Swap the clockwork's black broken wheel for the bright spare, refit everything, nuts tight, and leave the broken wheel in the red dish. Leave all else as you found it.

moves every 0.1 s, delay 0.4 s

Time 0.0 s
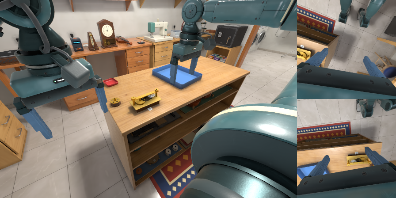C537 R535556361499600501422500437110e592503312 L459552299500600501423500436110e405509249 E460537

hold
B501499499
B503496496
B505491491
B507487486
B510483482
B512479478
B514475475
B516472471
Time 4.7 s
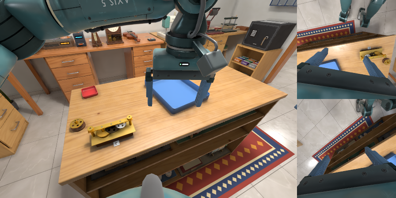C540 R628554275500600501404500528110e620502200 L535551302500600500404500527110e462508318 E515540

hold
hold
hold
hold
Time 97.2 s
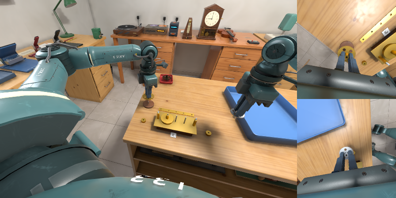C542 R580580322501600500474500403012e603532251 L501590364500600500523500403012e429540341 E538542

L533500460500514500500
L533500459500514500500
L533500461500514500500
L528502467500512500500
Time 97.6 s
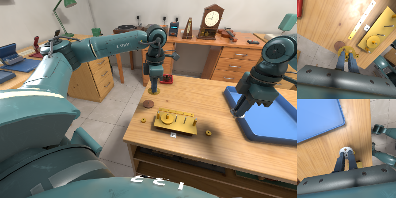C542 R580579322501600500474500403012e603532251 L511582351500600500500500400012e437537343 E538542

L520504475499509499500
L512509485499505499500
L506513493
L502510498
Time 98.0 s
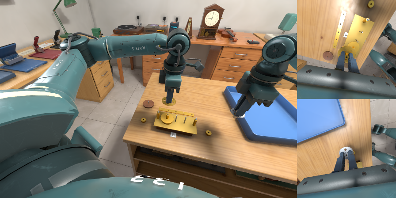C542 R580579322501600500474500403012e603532251 L524582336500600501481500402012e452536346 E538542

hold
hold
hold
hold
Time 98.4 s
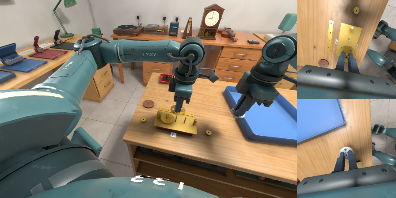C542 R580579322500600500474500403012e603532251 L528586330500600500475500403012e455539346 E538542

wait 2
L500501500
L500503500
L500505500
L500505500
L500505500
L500505499
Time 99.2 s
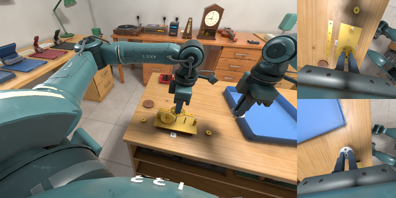C542 R580579322500600500474500403012e603532251 L528586330500600500475500403012e455539346 E538542

L500505499
L500505500
L500505500
L500505500
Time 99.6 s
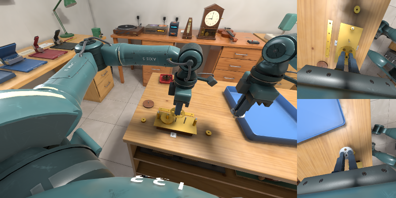C542 R580579322500600500474500403012e603532251 L528589330500600500475500403012e455540346 E538542

L500505500
L500505500
L500505500
L500505500
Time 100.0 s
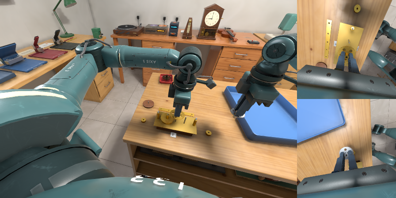C542 R580579322500600500474500403012e603532251 L528591330500600500475500403012e455541346 E538542

L500505500
L500505500
L500505500
L500505500
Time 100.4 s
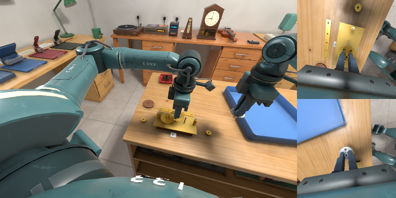C542 R580579322501600500474500403012e603532251 L528594330500600500475500403012e455542346 E538542

L500505500
L500505500
L500505500
L500505500
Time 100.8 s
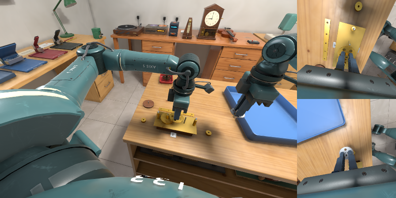C542 R580579322500600500474500403012e603532251 L528596330500600500475500403012e455543346 E538542

L500504500
hold
L500500500
hold
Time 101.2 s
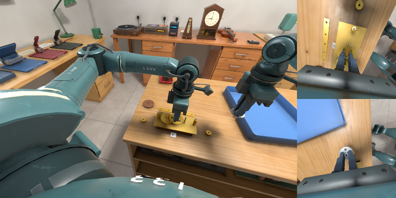C542 R580579322501600500474500403012e603532251 L528598330500600500475500403012e455544346 E538542

hold
hold
hold
hold
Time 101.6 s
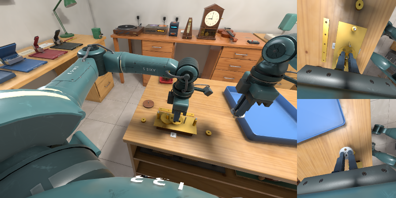C542 R580579322500600500474500403012e603532251 L528598330500600500475500403012e455544346 E538542

L500500500500500500516
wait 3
L500495500
L500485500
R496500500 L498473502
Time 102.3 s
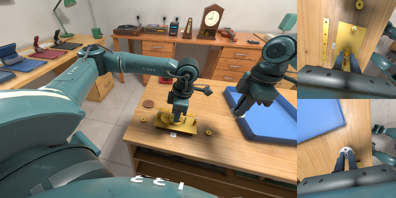C542 R580579322501600500474500403012e603532251 L528598330500600500475500403028e455544346 E538542

R486500502 L493463505
R474500504 L484466513
R463500505 L471480523
R457500505 L462493529
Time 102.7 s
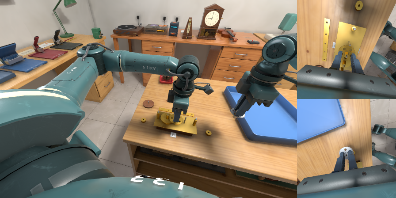C542 R580579322500600500474500403012e603532251 L528594330500600500475500403028e455541346 E538542

R454500506 L459499531
R453500506e476496517 L461501531
R453500506 L463500530
R457500506 L468500526
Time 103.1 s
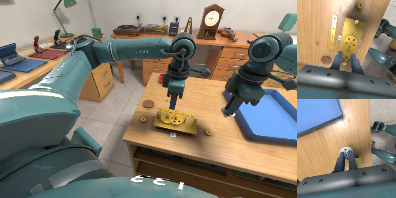C542 R565579324501600500474500403012e597532257 L517582339501600500475500403028e443538345 E538542

R465503505 L477500519
R476507503 L486500511
R488511502 L494500504
R496511501
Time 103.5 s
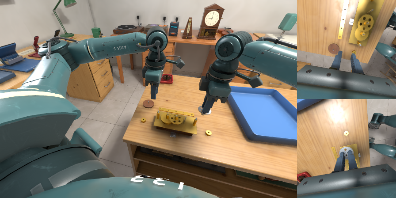C542 R547579326501600500474500403012e586531264 L502582351501600500475500403028e428539340 E538542

R499506500
hold
R500500500
hold
